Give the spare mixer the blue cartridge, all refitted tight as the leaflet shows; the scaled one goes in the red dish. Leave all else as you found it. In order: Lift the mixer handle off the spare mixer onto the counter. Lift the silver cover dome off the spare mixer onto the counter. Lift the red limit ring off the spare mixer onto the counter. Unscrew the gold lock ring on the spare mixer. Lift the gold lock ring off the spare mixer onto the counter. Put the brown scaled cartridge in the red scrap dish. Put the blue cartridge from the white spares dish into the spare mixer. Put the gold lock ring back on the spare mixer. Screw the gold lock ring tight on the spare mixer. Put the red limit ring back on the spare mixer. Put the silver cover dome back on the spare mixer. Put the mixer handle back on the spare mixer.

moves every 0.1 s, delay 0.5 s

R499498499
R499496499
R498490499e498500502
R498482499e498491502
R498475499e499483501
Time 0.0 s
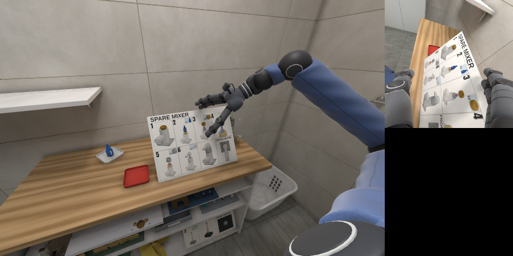C528 R513562385421561506483469594153t500408677i515590678m485590678e663566335

R499471499e500478500
R499472499e499481501
R499475499e497487503
R498476499e497489504
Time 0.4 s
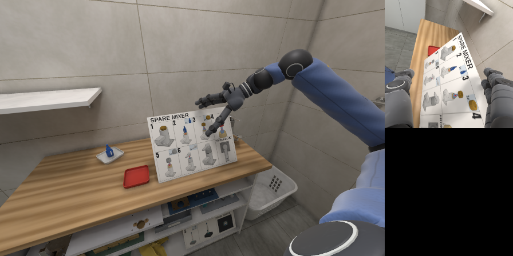C528 R513561385421561506484469594153t500408677i515590678m485590678e663565335

R498478499e497490503
R498478499e497489502
R499479499e496494505
R499485499e494502507
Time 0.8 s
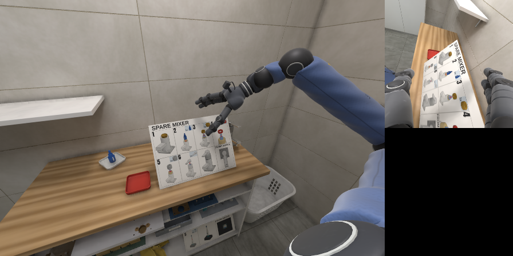C528 R513560385421561506483469594153t500408677i515590678m485590678e664564334

R498493499
hold
hold
hold
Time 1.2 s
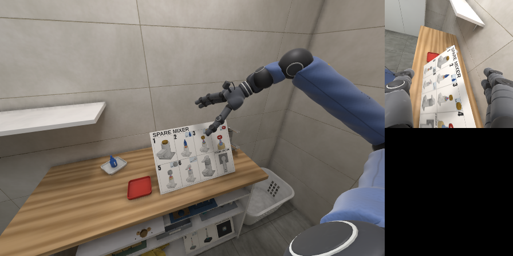C528 R513560385421561506484469594153t500408677i515590678m485590678e664564334

hold
R495496499502492503500t500505500i500495500m500495500
R492495500504483506500t500512500i500488500m500488500
R492495502507481507500
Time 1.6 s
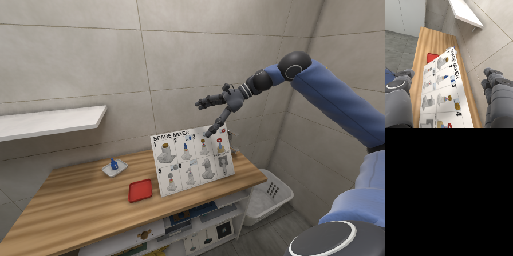C528 R513562385421561506483469594153t500408677i515590678m485590678e663566335

R493494502509482508500t500510499i500490499m500490499
R493494501510483508500t500507499i500489499m500489499
R494495501512484506500t500506500i500489500m500489500
R495496501514485505500t500506500i500488500m500488500e493506509
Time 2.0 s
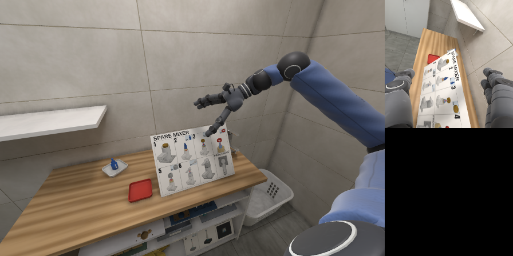C528 R512561385418557498474466590149t500414677i515584679m485584679e663566335

R495496501515486504500t500507500i500487500m500487500e488515513
R496498501515487503500t500508500i500488500m500488500e489511513
R498497499515488501500t500508500i500488500m500488500
R499497498515489500500t500508500i500488500m500488500
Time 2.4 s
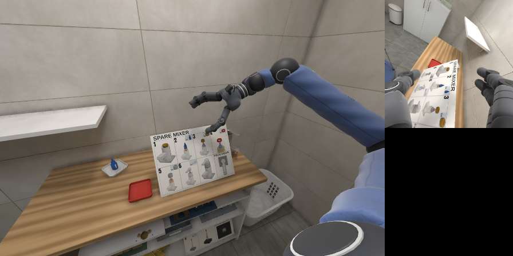C528 R510560385415550484456450574123t500425676i515570678m485570678e662565336

R499497498516489500500t500509500i500488500m500488500
R500497498516488499500t500509500i500488500m500488500
R500496498516487498500t500510500i500495500m500495500
R500495498516486498500t500510500i500495500m500495500
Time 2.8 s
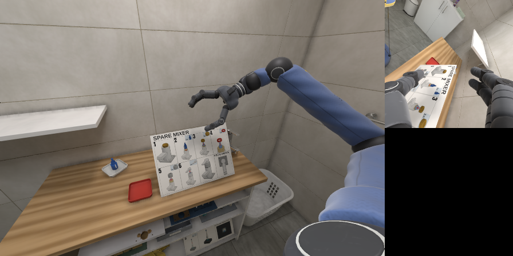C528 R509559385416550478446433551100t500434677i515556678m485556678e656571343

R500494497516485498500t500511500i500496500m500496500
R499492498516485499500t500512500e486487516
R495490499514486501500t500504500i500496500m500496500e493482508
R493487499513487502500t500501500i500499500m500499500e495479507
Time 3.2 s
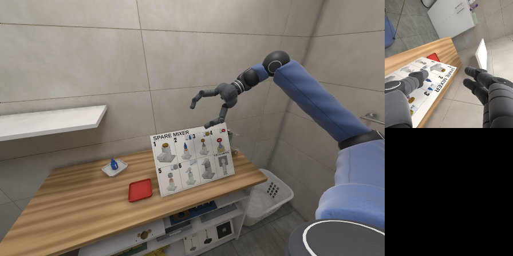C528 R509558385420555476440424527079t500443677i515544678m485544678e652571348

R493487500514486503500t500504499i500497499m500497499e495480506
R492488502515486504500t500514497i500491498m500491498
R491489502515485504500t500503500i500501500m500501500e496479504
R491489502515485504500e497476502
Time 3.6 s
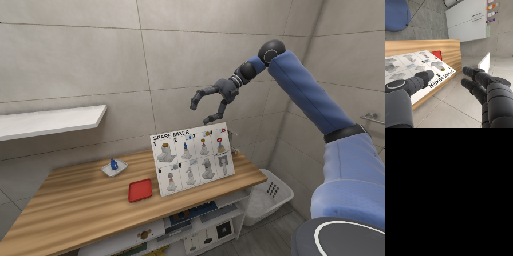C528 R509556385426561473438422495061t500456677i515540678m485540678e644569356

R492487502516483505500e496472501
R491490502516483504500e496475503
R491493504516484504500e494477503
R492494504516484504500e493478503
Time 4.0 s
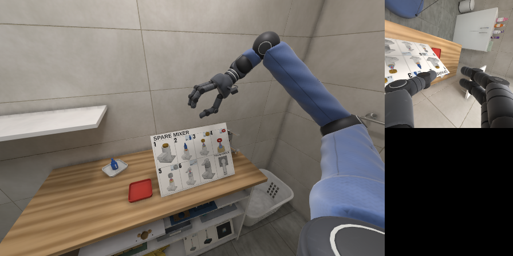C528 R505552386429563470447423464047t500465675i515534677m485534677e640560361

R493496504517484503500e494478502
R493497505518483503500e495477501
R493498505518483503500e494475500
R494500506518482502500e494475500
